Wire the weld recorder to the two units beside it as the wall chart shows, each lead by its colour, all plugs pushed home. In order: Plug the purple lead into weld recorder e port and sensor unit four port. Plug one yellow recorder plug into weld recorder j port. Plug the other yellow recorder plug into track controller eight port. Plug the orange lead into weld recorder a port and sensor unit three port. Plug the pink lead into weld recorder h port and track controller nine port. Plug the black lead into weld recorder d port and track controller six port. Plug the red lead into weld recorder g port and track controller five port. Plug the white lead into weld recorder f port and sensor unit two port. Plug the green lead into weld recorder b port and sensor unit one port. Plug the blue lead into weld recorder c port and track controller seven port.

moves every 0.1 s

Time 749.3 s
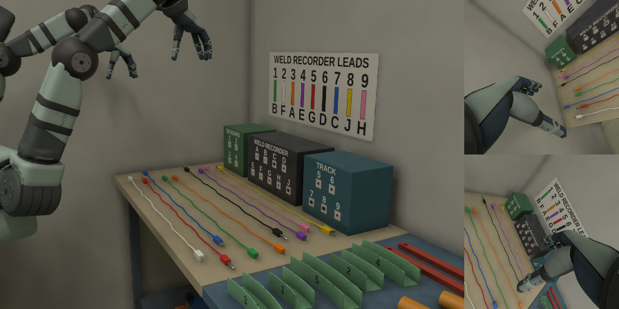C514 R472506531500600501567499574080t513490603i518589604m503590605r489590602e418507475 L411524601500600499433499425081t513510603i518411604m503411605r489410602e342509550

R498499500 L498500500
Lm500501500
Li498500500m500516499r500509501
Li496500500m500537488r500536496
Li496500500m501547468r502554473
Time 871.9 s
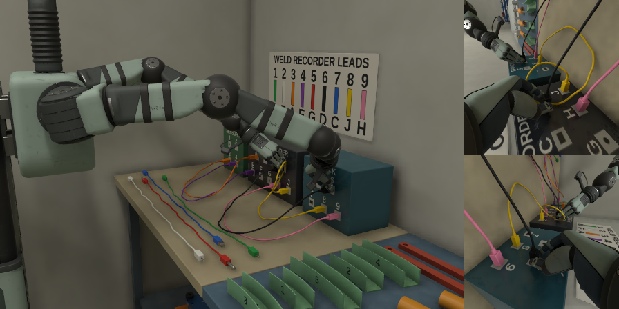C514 R562589516556577530453500588001t515530604i514549606m505538553r492536547e493526467 L534591568557577530453500588000t514467604i514448606m505462553r491464547e438520592

L505500509
L504500510
hold
L505500508
hold
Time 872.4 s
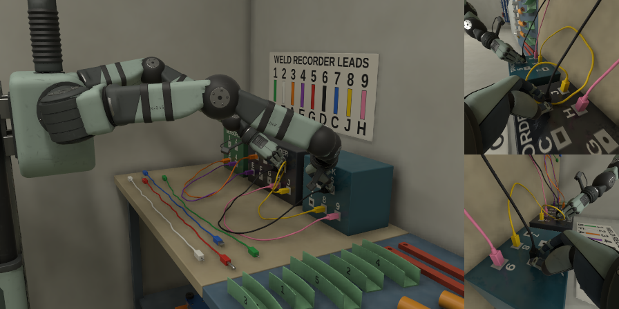C514 R562589516556577530453500588001t515530604i514549606m505538553r492536547e493526467 L534591568557577530453500588000t514467603i514447606m505462553r491464547e437520592

hold
L502500504500499500500t502472485i505533483
Rt502536479i509459470 L499500501500500500500t500490496i501512496
L499500500t501500500i500499500
Lt501500500e499503503
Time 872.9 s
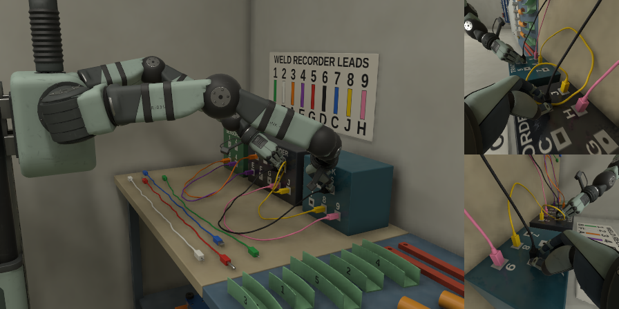C514 R563589516556577530453500588001t515530604i514549606m505538553r492536547e493525467 L534591568557577530453500588002t513468604i513446606m505462553r491464547e437519592

L499500499500501500500t501500500i500499500
L497501497500502500500t500500499
Lt500502499i500498499
Lt500508499i500495499m500501502r500501502
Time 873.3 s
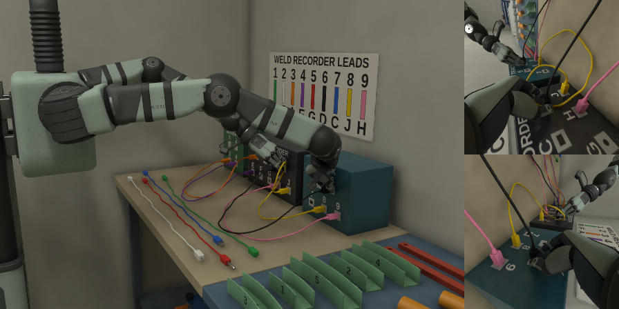C514 R563589516556577530453500588001t515530604i514549606m505538553r492536547e493525467 L533592567557576529454500589005t513471604i513445606m505462553r491464547e437520593

Rt501536479i509458469 Lt500510500i499496500m500501506r500501504
Li499498500m500502506r500501504
Lt500503501i500501500m500501506r500501505
Li500502500m500500502r500501504
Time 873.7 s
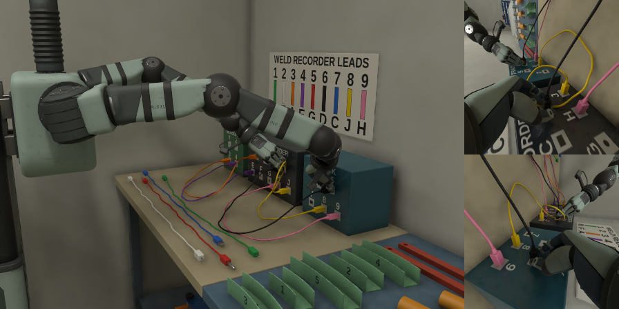C514 R563589516556577530453500588001t514530604i514549606m505538553r492536547e493525467 L533591567557577529454500589015t513479604i513441605m505464558r491465551e437520593

Lm500500502r500501504
L501501501m500500502r500500502
hold
hold
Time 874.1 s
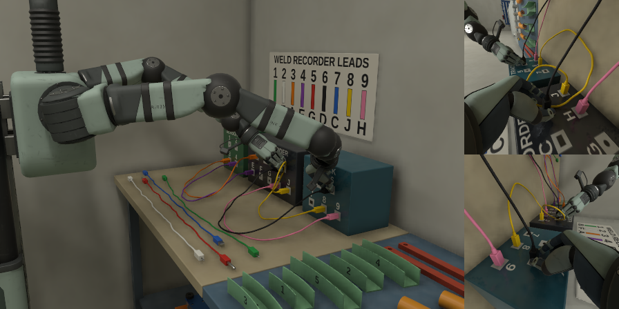C514 R563589516556577530453500588001t514530604i514549606m505538553r492536547e493525467 L534592567557576529454500589013t513479604i513442605m505464562r491466555e437520593

hold
Lt500497500i500504500
Lt500495500i500505500
Li500506500
Rt500535480i509458468 Lt499496500i500506500
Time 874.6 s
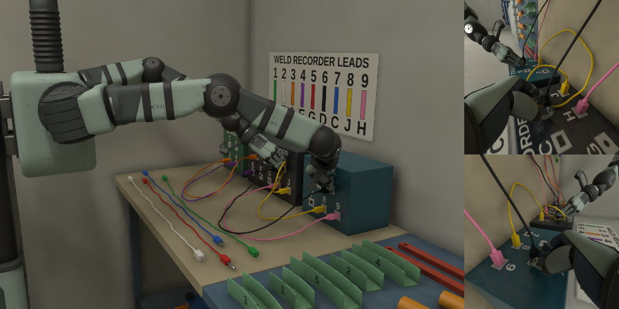C514 R563589516556577530453500588001t514530604i514549606m505538553r492536547e493525467 L533592567557577529454500589006t513475604i513447606m505464562r491466555e437520593

Lt500496500i501506500
Lt500496500i500501500
Lt500498500
Lt500495499i501508498
Lt501491497i502514496m500500498r500500498
Lt501487495i503518493m500500497
Lr500500497
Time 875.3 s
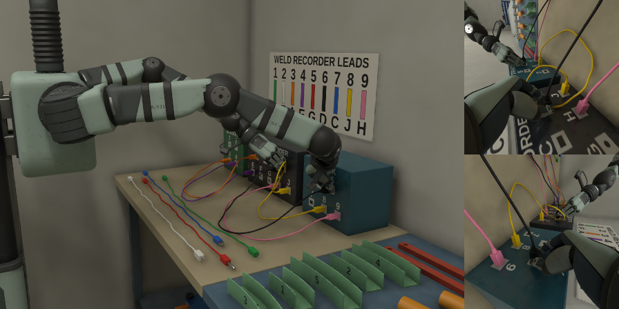C514 R563589516556577530453500588001t514530604i514549606m505538553r492536547e493525467 L534592567557577529454500589002t513472604i513451606m505464560r491466554e437520593

Li503516494m500500497
Lt502487495i503515494r500500498
Lm500500497r500500498
hold
L500500503t503477491i504525488m500500497r500500498
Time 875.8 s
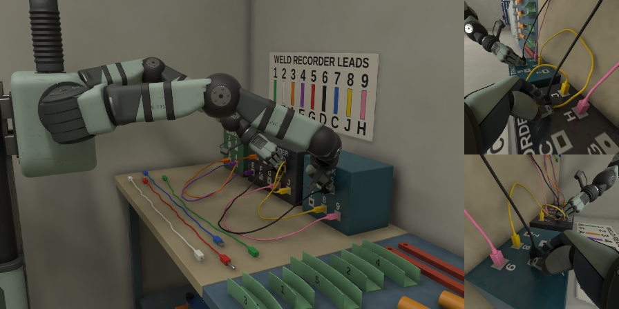C514 R563589516556577530453500588001t514530604i514549606m505538553r492536547e493525467 L534592567557576529454500589002t513472604i515451606m505464556r491466551e437520593

L501500505t505466481i507535477r500499498
L503500506t505463478i508538473m500499498
L504499508r500499498
L505499509m500499499
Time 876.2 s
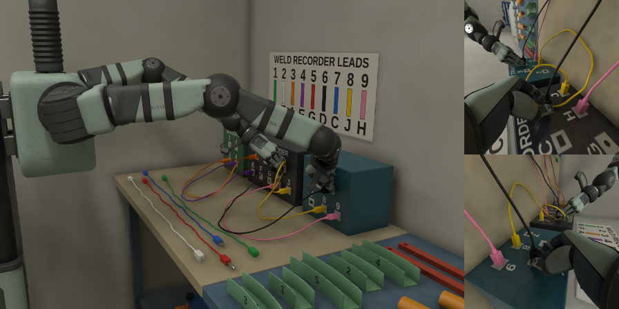C514 R562589516556577530453500588001t514530604i514549606m505538553r492536547e493525467 L534592567557577528455500589001t513470603i514451606m505463554r491465549e437520593

Rt500535481i509457467 L505499509
L505499510m500500499r500499499
L506500510
hold
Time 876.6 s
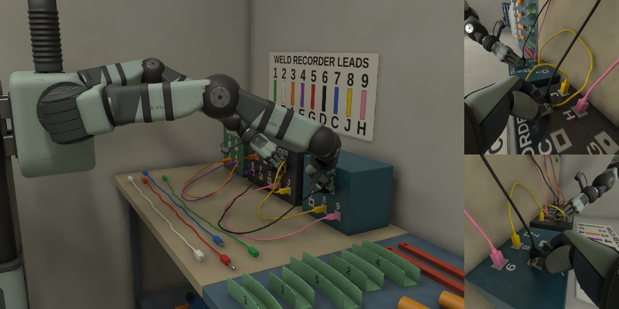C514 R562589516556577530453500588001t514530604i514549606m505538553r492536547e493526467 L534592568557577528456500590000t514469603i514450606m505462553r491464547e437521593

L506500507
Rt500535480i509457466 L507500506
hold
hold
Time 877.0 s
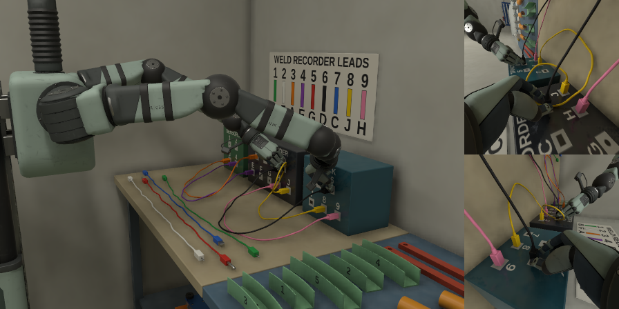C514 R562589516556577530453500588001t514530604i514549606m505538553r492536547e493526467 L534592568557577528455500589001t514469603i514450606m505463553r491464547e438521592

hold
L506500508
L506500509
L506500510
hold
L506500511
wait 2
L507500509
hold
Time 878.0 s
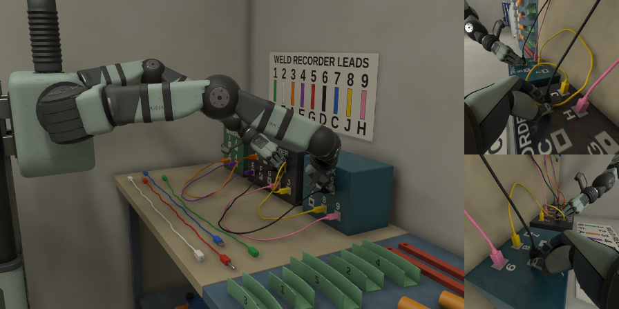C514 R562589516556577530453500588001t513530604i514549606m505538553r492536547e493526467 L534592568557577528456500590000t514469603i514450606m505463553r491464547e438521592

hold
L503500505500499499500t503472486i506532482
L500500501500500500500t501490497i502512496
Lt501500500i500499500
L501500502t501500500
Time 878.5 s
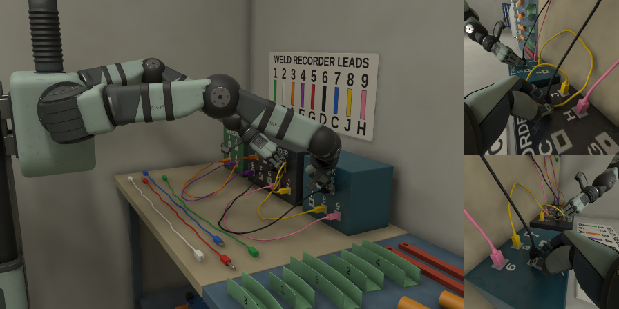C514 R563589516556577529453500588001t514530604i514549606m505538553r492536547e493525467 L534592568557577528456500590002t514471604i514449606m505463553r491464547e437521592

Rt505538476i508459472 L500500501501499499500i499499500
L499500499501498498500t500500499
L498500499t500502499i500498499
Rt504537477i509458470 L499500500t499507500i500494499m500500502r500501502
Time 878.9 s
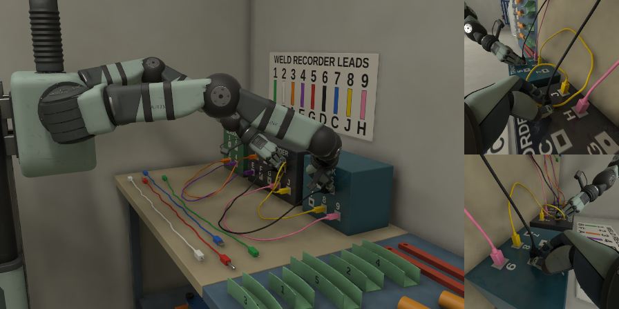C514 R563589516556577530453500588001t515531604i514550606m505538553r492536547e493525467 L534592567558576530454500589005t514472603i513447606m505463553r491464547e437520593

Lt499508501m500500504r500502505
Lt499505501i499497500m500500506r500502506
Lt499499501i499502500m500501508r500501506
Lt499495500i499504500
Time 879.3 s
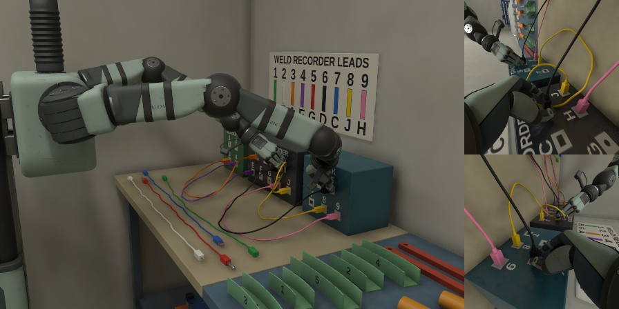C514 R563589516556577530453500588001t515531604i514550606m505538553r492536547e493525467 L534592567558576529454500589013t513478604i513442605m505463559r491466553e437520593

Li500505500
Lt500495500i500505500r500500501
Li500505500
Lt500497500i500505500
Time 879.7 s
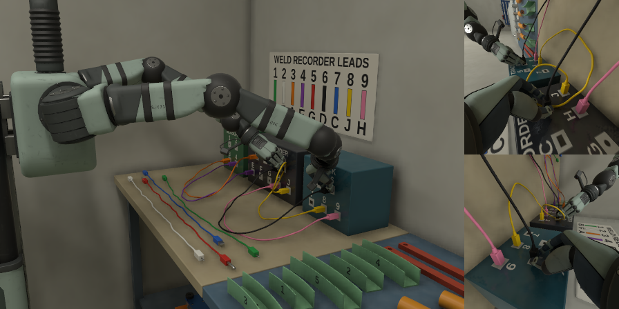C514 R563589516556577530453500588001t515531604i514550606m505538553r492536547e493525467 L534592567558576529454500589005t513473604i513448606m505464562r491466555e437520593

Li500501500
Rt503536477 Lt501496499i501506498m500500499
Lt501490497i502511496m500500497r500500498
Lt502486495i503514494
Li502513495m500500497r500500497
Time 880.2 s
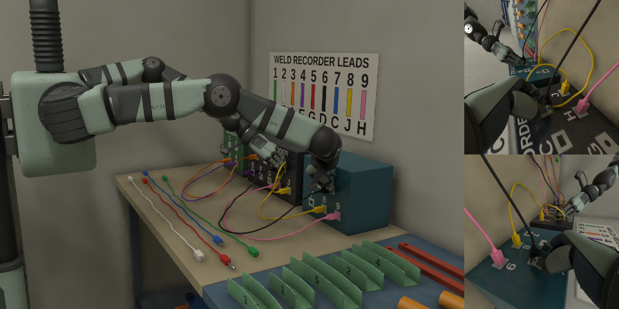C514 R563589516556577530453500588001t515531604i514550606m505538553r492536547e493525467 L534592567558576530454500589002t513471604i514450605m505464560r491466554e437520593

Li502514495m500500497
Lr500500498
Lm500500497r500500498
Lr500500498
Lt502483494i503518493m500500497r500500498
Rt502536478 L501500504t504471486i506529485r500499498
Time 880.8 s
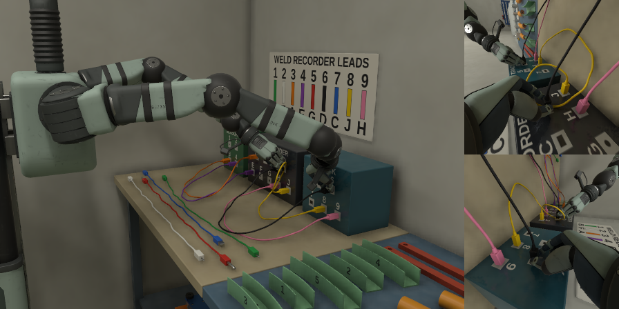C514 R563589516556577530453500588001t515531604i514550606m505538553r492536547e493525467 L534592567558576529454500589002t513471604i513450605m506463556r491466550e437520593

L502500506t506463478i509536476m500499498
L503500507t506463477i509536475r500499498
L504499508i509537475m500499499
L505499509i509537474r500499499
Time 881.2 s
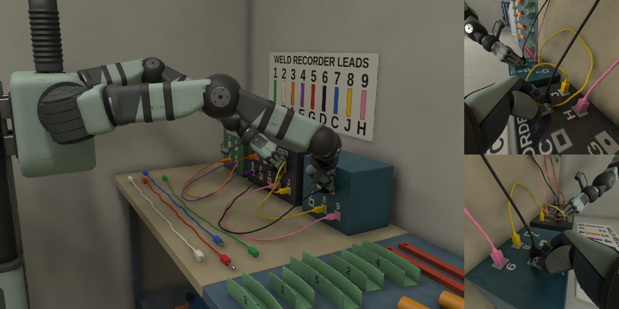C514 R563589516556577530453500588001t514531604i514550606m505538553r492536547e493526467 L534592568558577529455500589001t514469603i513450605m506462554r491465548e437520593

L505500509t505464478m500500499r500499499
Ri509457469 L505500510
L505501510
L506501508
L506500507
